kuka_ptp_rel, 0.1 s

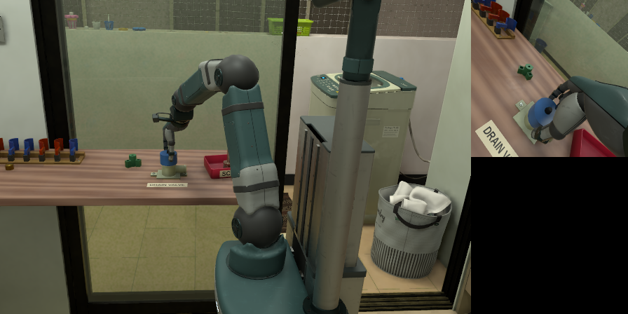R joints 69 16 102 28 11, 285 -519 78, 9 9 -99, 22 -97 -7, 46, tips 15 5 124, 15 88 125, 6 43 74. Torso joints 475. Base. Camera 218 878 622, -11 -92 -37, -99 10 4

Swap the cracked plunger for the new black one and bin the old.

PTP_REL {A1 -0.48, A2 0.00, A3 0.03, A4 -0.56, A5 -6.56}
GRIP(45.7)
